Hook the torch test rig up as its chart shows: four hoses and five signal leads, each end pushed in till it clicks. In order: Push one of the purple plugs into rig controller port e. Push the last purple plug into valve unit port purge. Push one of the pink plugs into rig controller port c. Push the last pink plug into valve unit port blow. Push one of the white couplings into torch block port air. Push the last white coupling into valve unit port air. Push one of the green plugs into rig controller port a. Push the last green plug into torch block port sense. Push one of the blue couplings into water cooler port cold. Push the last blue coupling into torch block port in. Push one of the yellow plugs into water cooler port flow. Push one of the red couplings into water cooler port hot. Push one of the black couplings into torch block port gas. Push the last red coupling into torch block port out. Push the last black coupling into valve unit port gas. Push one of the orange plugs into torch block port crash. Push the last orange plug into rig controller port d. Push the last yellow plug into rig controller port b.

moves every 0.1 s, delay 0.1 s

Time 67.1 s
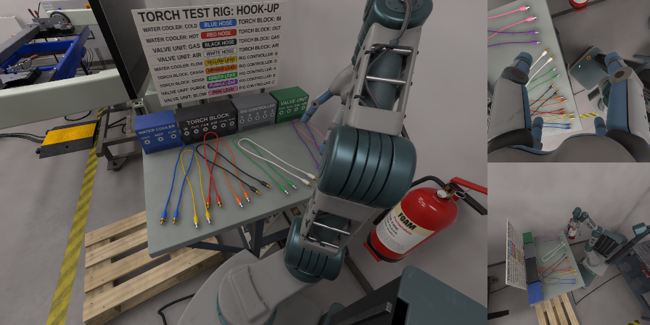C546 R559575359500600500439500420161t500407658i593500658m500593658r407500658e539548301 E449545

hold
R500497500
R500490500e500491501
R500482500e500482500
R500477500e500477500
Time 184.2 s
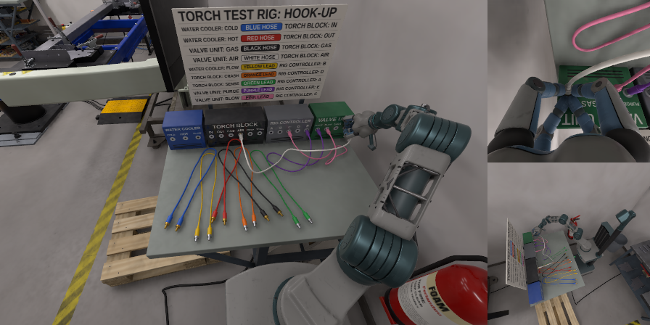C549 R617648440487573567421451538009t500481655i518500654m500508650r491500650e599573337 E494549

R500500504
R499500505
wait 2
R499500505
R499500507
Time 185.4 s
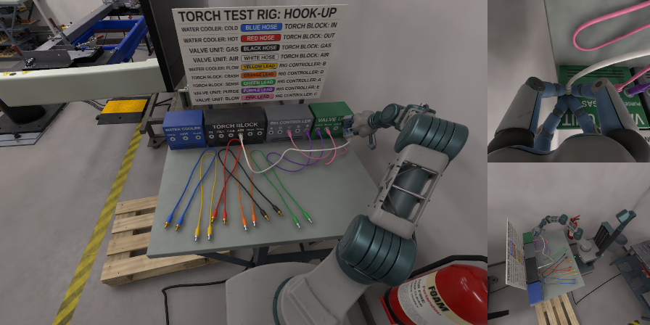C549 R617648441487573567422451538009t500481655i518500654m500508650r491500650e600574338 E494549

hold
R499500509
hold
R498499509
hold
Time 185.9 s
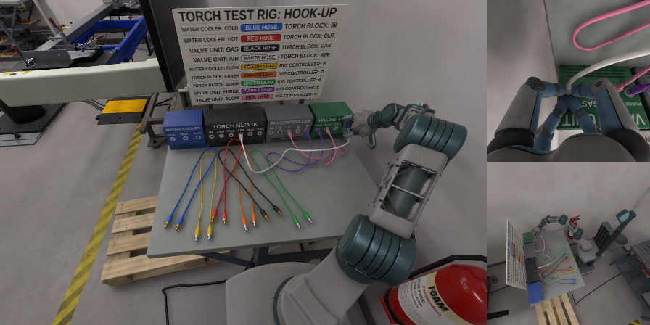C549 R617649442487573567422451538009t500481654i518500654m500508650r491500650e600575339 E494549

R499499506
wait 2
R499499502t500513493i480500488m500486490r514500490
R499499499t500499500i499500500m500501500r501500500
R500499497t500498500i502500500m500502500r498500500
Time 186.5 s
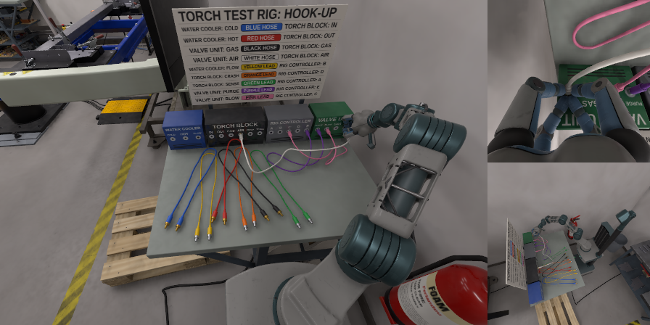C549 R617648442487573567421451538009t500480655i518500654m500508650r491500651e599574338 E494549

R500497495
R500490491
R497481485499500500500
R490474473496504503500t500500501i501500501m500505502r496500502
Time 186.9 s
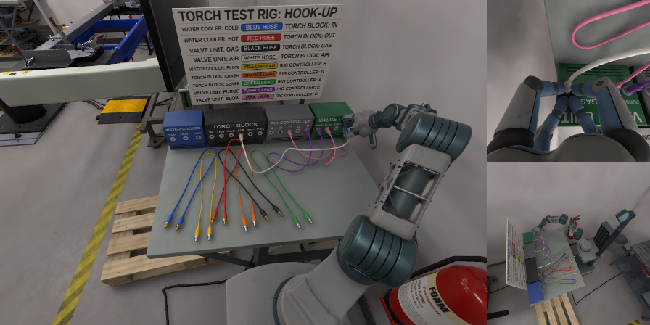C549 R617646440487572568421451537015t500478655i520500655m500511651r488500651e599572336 E494549

R482472462493510506500t500498502i504500502m500509504r491500504
R478476458487518510500t500497502i505500502m500511505r489500505e475468468
R477482459482525513500t500497501i505500502m500510504r491500504
R476488461480529514500t500498501m500507503r494500503
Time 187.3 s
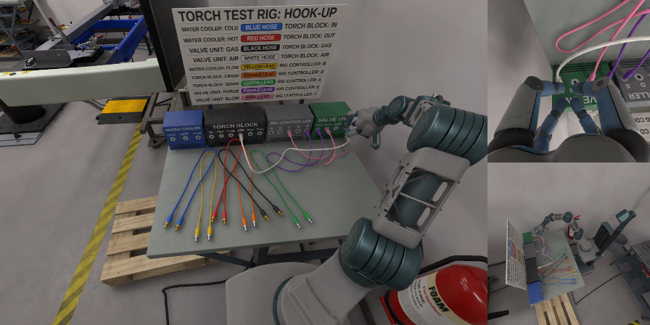C549 R611636426491578562432450553024t500476656i523500656m500519654r481500655e592559324 E494549

R475492462481531512500r496500502
R475494462481533510500
R475495462482534508500
R474497462482535506500m500501500r499500500
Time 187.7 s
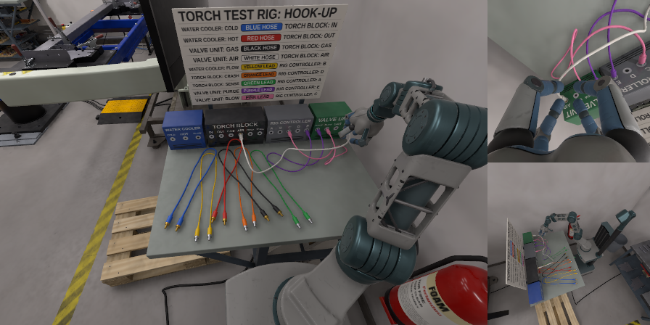C549 R602632408499591542472460587032t500474657i526500657m500525657r475500657e580552316 E494549

R474499462483535505500t500499500
R474500462484536502500
R474502462485536500500
R473503462485536498500
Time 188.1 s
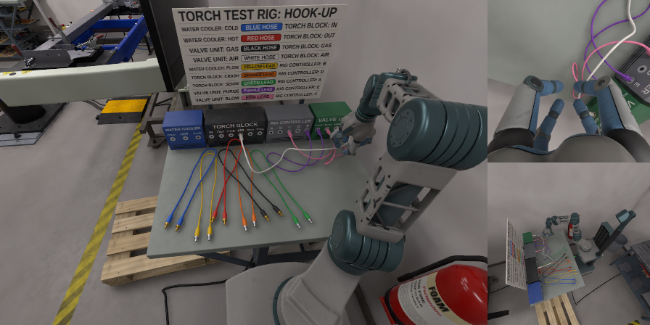C549 R592631391508598518522481596034t500474657i526500657m500526657r474500658e570549312 E494549

R474504462486536496500
R474505463487536493500
R473506463487536491500e482501512
R473508463487536489500e483501515
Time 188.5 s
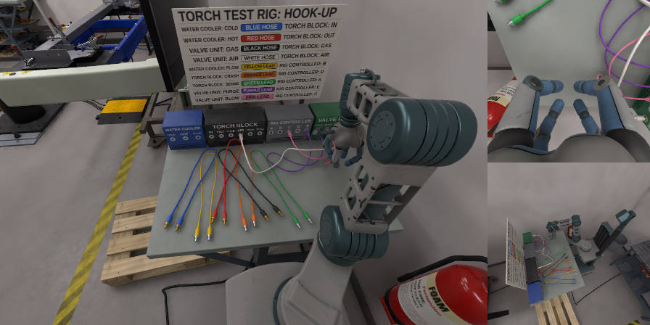C549 R582633374517598493567494574034t500473657i526500657m500526657r474500658e561548312 E494549

R474510463488535487500
R474511464489534484500
R474513464490534482500
R474515464491533480500
